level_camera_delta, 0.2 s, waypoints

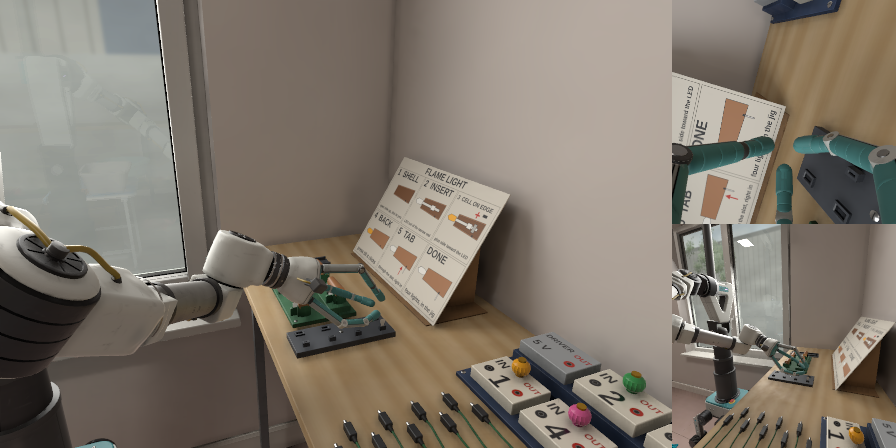R 75 423 756, 82 47 32, -51 86 5, 20, tips 0 -17 199, 14 8 199, -14 8 199. Base. Camera 492, 0 33 95, 100 0 0

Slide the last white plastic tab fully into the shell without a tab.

R513515498481488487501i500500500m500500500 B500500500
